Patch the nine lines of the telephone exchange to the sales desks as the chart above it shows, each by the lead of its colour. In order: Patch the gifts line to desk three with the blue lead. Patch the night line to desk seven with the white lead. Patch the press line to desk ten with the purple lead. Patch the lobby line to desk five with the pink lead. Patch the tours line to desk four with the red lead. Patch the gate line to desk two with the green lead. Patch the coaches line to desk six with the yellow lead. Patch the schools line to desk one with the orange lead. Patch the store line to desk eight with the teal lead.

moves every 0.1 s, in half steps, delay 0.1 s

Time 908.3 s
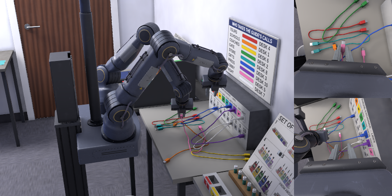C523 R569674649498587550600501503028e513587581 L537710679508587549599500485014e494593666

R468598532 L487492534502550500500
R472592529 L489494523500536500500
R473580527 L491496514500522500500
R480556519
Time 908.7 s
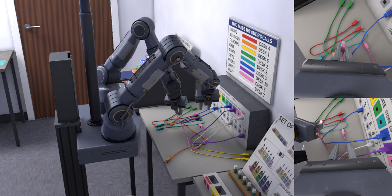C523 R563694656498587550600501503028e521593585 L535709684521587545591500458014e489588668

R486534511
R493514504 L498500500500500500500
R496504501
hold
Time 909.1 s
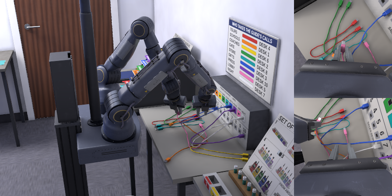C523 R562699657498587550600500503028e523595586 L535709684522586545590500457014e489588668

hold
hold
hold
hold
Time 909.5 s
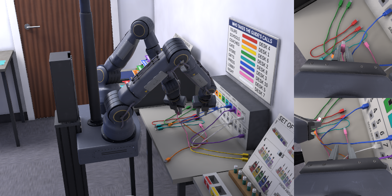C523 R562699657498587550600500503028e523595586 L535709684522586545590500457014e489588668

hold
hold
hold
hold
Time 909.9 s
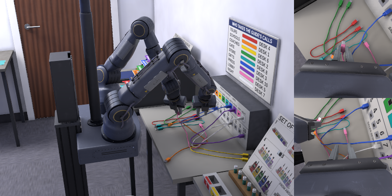C523 R562699657498587550600500503028e523595586 L535709684522586545590500457014e489588668

R500500510494496499500
R505502519485492499500
R511502538474484496500
R518506551464480494500
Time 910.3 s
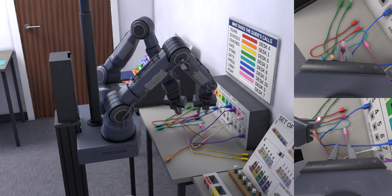C523 R563699661496591541600500509028e523595595 L535709684522586545590500457014e489588668

R516526558464480494500
R511552557470484495500
R504576544483492496500 L498498500
R496590534
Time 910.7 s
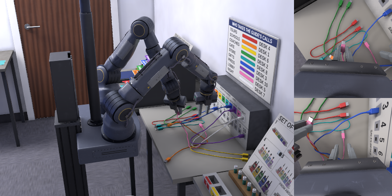C523 R566709673495598520598500521028e525604617 L535709684522587545590500457014e489588668

R491590525e523558544
R494574520e516550535
R495552515
R496532511502500500472
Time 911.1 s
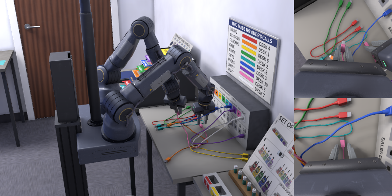C523 R565726677496598520598500521028e529614624 L535709684522587545590500457014e489588668

R497514505
hold
hold
hold
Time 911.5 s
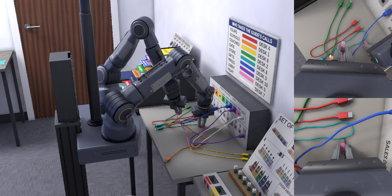C523 R565728678496598520598500521014e530615625 L535709684522587545590500457014e489588668

hold
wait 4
R500498498
hold
hold
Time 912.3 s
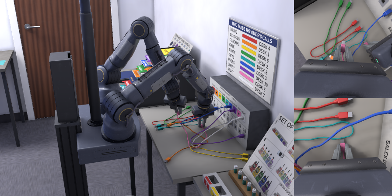C523 R565728678496598520598500521014e530615625 L535709684522587545590500457014e489588668

hold
R501486496
R504470493
R509444486
R514422480 L500498500
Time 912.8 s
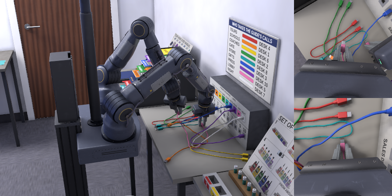C523 R566724677496598520598500521014e529612622 L535709684522587545590500457014e489588668

R519404475 L508496498500506500500
R521396475 L522494497500514500500
R522392472498502500500 L544490494500528500500
R524396470498508500500 L566486491498540500500
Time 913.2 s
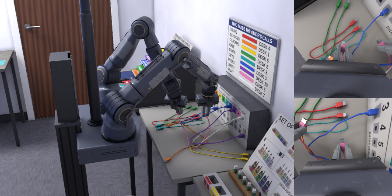C523 R570704672496598521598500520014e524601614 L538709684525587544587500451014e490588669

R523416466500528500500 L582482489498548500500e518502543
R524436462500550500500 L593482486498556500500e524506552
R525462457500560500500 L599488483500560500500e531514552
R525480457500562500500 L600494481500560500500
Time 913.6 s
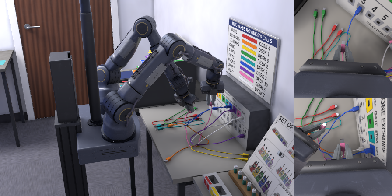C523 R576688664501598521600500495014e519593609 L556706682538587531563500422014e495589679

R526492455500564500500 L598504479500556500500
R526494453498566500500 L596512480498550500500
R524496455498564499500 L581518485498536500500
R524496453498564499500e483492516 L568520492500524498500
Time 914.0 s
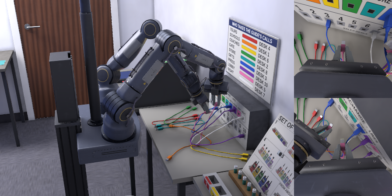C523 R581686654510598518587500450014e515590609 L577707678546588515530501405014e504598690

R522498454500564500500e488496519 L548518495500512498500
R524498453500564500500 L528512498
R524498453500562500500 L512506499500502500500
R523500456500560498500
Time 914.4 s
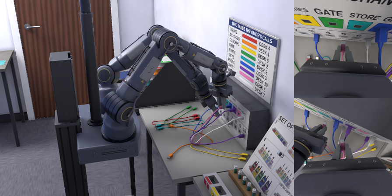C523 R587686645517598511555500416014e513590613 L586711677547588511522500403014e508603692

R524512464500554498500
R527524473500540500500
R527526485500522500500 L498498500
R522518499
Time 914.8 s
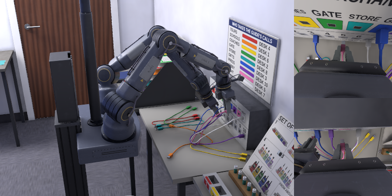C523 R593689638520598504523500403014e516593617 L587711677547588511522500402014e508603692

R511508504
R502502501500500500500
hold
hold
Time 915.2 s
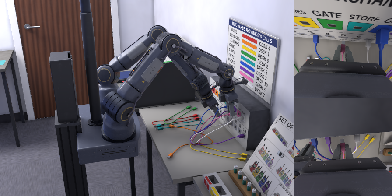C523 R595691638520598504521500402014e517595617 L586711677547588511522501402014e508603692

R505500503 L505500503
R514500505499502502500 L512502507498502499500
R520504506 L516506508
R520506506 L516504507
R519502504501500498500 L517500504
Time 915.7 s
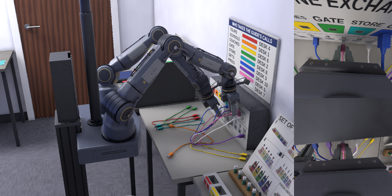C523 R598692639518598503520499402014e520599619 L589712678547587510521499402014e510606695

R522500505 L520498506500500498500
R524500507501500496500 L524498505501500496500
R524500507 L524500505
R522500507 L522500505
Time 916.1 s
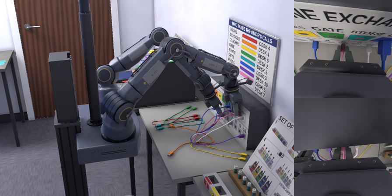C523 R601692639519598503520499402014e522601619 L592712679547588510521500402014e511608695

L513498503499500496500
R517500504503500493500
hold
hold
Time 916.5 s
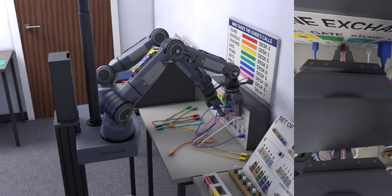C523 R601692639519598503520499402014e523602619 L592712679547588510521500402014e512608696

R507500503 L504498501
R498498500 L498498500
R496498501 L496498499
R496498501501500498514 L498498499501500498514
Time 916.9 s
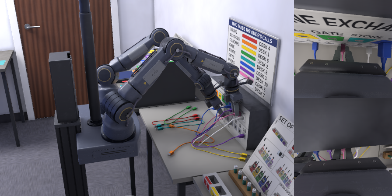C523 R601692639521598504520499402014e521600619 L592712679548587510521499402014e511607695

L498498500
hold
hold
hold
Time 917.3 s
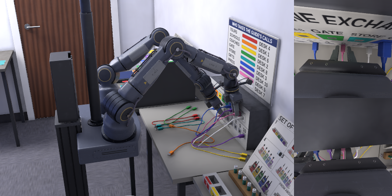C523 R601692639521598504520500402022e521599619 L592712679549587510521500402028e511607694

hold
hold
hold
L491488498
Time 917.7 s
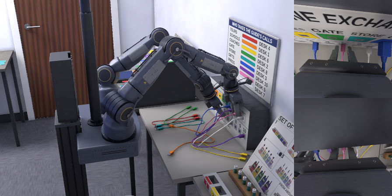C523 R601692640521598504520500402028e521599619 L592712679549587510521500402028e511607694

R498496499 L485474495
R496486499 L472452494
R494474499 L461434493
R488452501 L453418491e450446522
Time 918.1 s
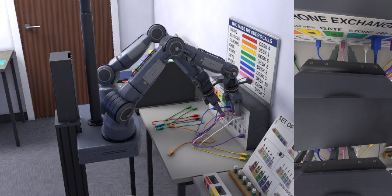C523 R601690639521598504520500402028e520598618 L587703678549586510521500402028e505599695

R481438506500500498500 L447416492
R467456534502500491500 L442446516500496500500
R454482568503498485500 L440482541500494500500
R450502586504498481500 L440520561500490500500
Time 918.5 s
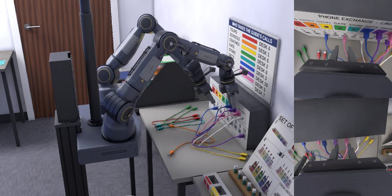C523 R595681646527596505521500402028e512592620 L576692681549586511523500403028e493589699

R451506589505500478500e445488556 L443542573500488500500
R450508586506500480500 L444550575500490500500
R448508586504498481500 L444552577500490500500
R454506576504498481500 L448546570500490500500e509502475
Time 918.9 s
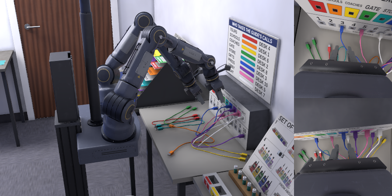C523 R584683665541591509521500402028e499589631 L564701697548586515531499405028e491587697

R462506566504500483500 L454542560500490502500e512506473
R472504548504500489500 L465530543500492502500
R481502531503498493500 L475520526e507508504
R493498512 L489508513e504504509
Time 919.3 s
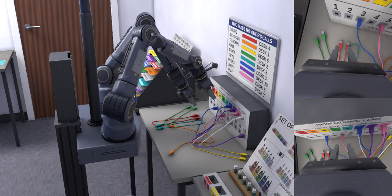C523 R578684676549587511522500402028e491591639 L557708706547587517536499407028e493588695

Le503502503
R498498499
hold
L498498499
hold
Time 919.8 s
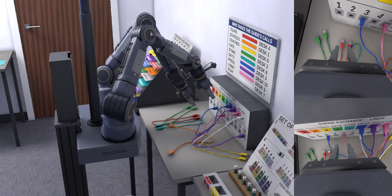C523 R578684677549587511522500402028e491591639 L556709707547587518536500407028e493588695

L497498497
hold
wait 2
L498512500
L500526502
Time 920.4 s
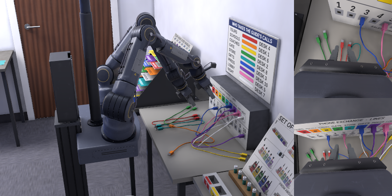C523 R578684677549587511522500402028e491591639 L556709707547587518536500407028e494588697

L507548504
L515564505e549556544
L515566505e549558536
L513552503e537548526
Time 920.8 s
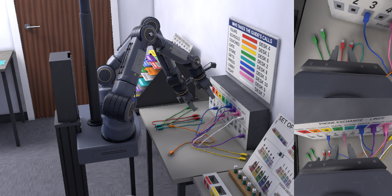C523 R578684677549587511522500402028e491591639 L559720708546587518536500407028e502598705

L509534502e523534519
L504522501e515524513
L502508500e508512506
Le504506501
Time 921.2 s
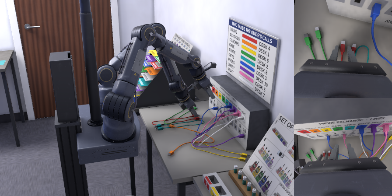C523 R578684677549587511522500402028e491591639 L561727709547587518536500407028e506604708

hold
L498498499500500500472
hold
hold
hold
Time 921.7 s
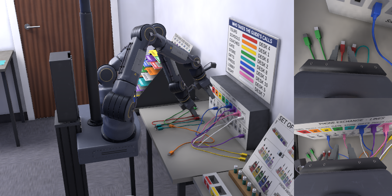C523 R578684677549587511522500402028e491591640 L561727709547587517536499407018e506604708

hold
hold
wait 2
L496486499
L491470496
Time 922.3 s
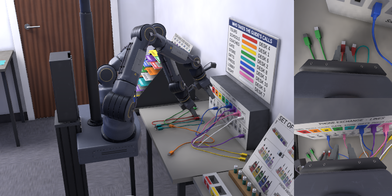C523 R578684677549587511522500402028e491591640 L560727709547587517536499407014e505603708

L482442494
R498500499 L476422495e449434458
R491506504 L472418523502504500500e438434471
R483516514 L472426554502508500500e437446494
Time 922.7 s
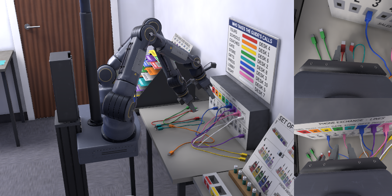C523 R578684677549587511522500402028e491591640 L557714708547587517535499406014e495590703

R469534534 L472438581500510500500e441458512
R456550547 L474446592500512500500
R444562558 L476452592500512500500
R442564559500502500500 L479458579500510500500
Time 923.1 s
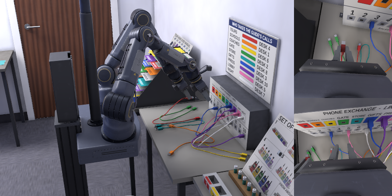C523 R571693685549587511522500402028e486597649 L551701726549586513528500404014e483583706

R444562558 L485470557502508500500
R449558553 L490480537
R462542538 L493490516500502500500
R476524522
